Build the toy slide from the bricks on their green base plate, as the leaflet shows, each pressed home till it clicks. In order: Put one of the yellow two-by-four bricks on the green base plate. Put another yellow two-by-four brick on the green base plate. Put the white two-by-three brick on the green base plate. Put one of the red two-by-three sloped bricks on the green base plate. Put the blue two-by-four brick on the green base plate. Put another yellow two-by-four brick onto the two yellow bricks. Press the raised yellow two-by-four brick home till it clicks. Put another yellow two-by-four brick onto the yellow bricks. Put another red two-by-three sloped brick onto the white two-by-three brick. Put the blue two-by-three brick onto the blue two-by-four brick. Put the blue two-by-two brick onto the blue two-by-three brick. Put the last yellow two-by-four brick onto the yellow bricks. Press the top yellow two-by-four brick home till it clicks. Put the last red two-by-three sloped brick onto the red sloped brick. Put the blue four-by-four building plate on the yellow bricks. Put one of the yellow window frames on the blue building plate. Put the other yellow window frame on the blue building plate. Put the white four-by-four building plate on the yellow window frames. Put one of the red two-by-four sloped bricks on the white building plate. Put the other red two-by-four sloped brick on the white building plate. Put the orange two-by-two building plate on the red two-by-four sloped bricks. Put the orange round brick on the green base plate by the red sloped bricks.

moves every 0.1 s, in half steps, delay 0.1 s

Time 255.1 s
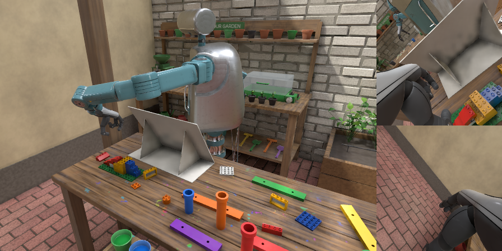C523 R523610723500600500406500534096t515488623i521606624m504606625e583589664 L412616501500600500445500416029t515484611i516422614m507457573e461553463

Li499495499 B493504521
B490507533
B487510543
B483511552
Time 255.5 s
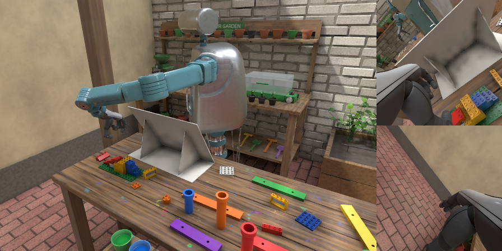C523 R517610721500600500404500529096t515488623i521606624m504606625e581589665 L420616492500600500450500413035t515487611i515419612m506457575e471553457

B481512561
B479513567
B477515572
B475516576
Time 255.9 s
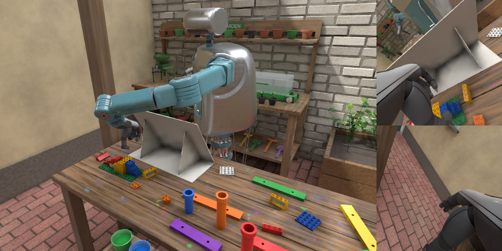C523 R500610709500600500401500511096t515488623i521606624m504606625e572589666 L445616467500600500467500406035t515488611i515419612m506457575e501553441

B475516578
B475515578
B476515576
B477514573
